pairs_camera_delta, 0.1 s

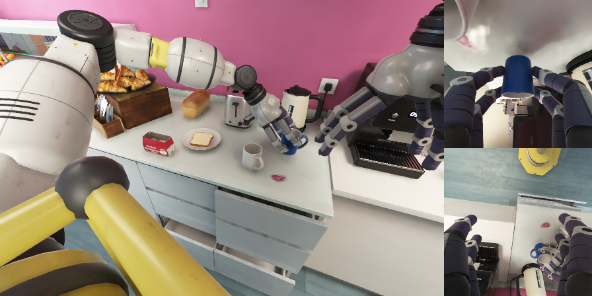R 387 0 478, 0 79 61, -98 -14 17, 202, tips 29 -117 235, 29 116 235, -29 116 235, -29 -116 235. L 298 -40 812, 66 65 38, 16 -61 77, 61, tips 29 43 234, 29 -43 234, -29 -42 233, -29 42 233. Camera 1469, 0 -79 -61

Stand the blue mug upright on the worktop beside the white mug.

R: position x=+0 y=+0 z=+0 rotation rx=-0.1 ry=+0.1 rz=-0.1 | L: position x=-30 y=+29 z=-38 rotation rx=-0.9 ry=+3.1 rz=+2.5 grip=-15 thumb thumb_x=+0 thumb_y=-17 thumb_z=-5 index index_x=+0 index_y=+25 index_z=-6 middle middle_x=+0 middle_y=+22 middle_z=-6 ring ring_x=+0 ring_y=-22 ring_z=-6
